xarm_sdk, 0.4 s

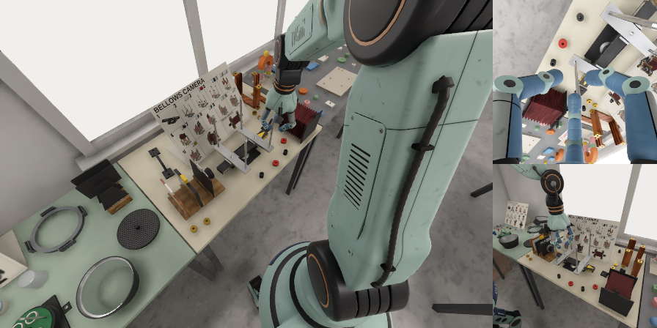R 431 -140 275, 6 1 -100, 92 39 6, 29, tips 0 -24 144, 19 11 144, -19 10 144. Base. Camera 33 177 771, 50 -26 -83, -46 -89 0
arm.set_servo_cartesian([431.5, -140.5, 274.5, 176.7, 1.0, 112.8])
arm.set_gripper_position(175)
arm.move_thumb(0.0, -24.4, 144.4)
arm.move_index(19.2, 11.2, 143.9)
arm.move_middle(-18.6, 10.4, 144.0)
base.move(0.0, 0.0, 0.0)

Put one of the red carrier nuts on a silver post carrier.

arm.set_servo_cartesian([435.9, -174.3, 205.0, 176.3, 1.7, 107.7])
arm.set_gripper_position(253)
arm.move_thumb(0.0, -29.3, 146.9)
arm.move_index(25.6, 14.3, 146.5)
arm.move_middle(-24.9, 14.9, 146.6)
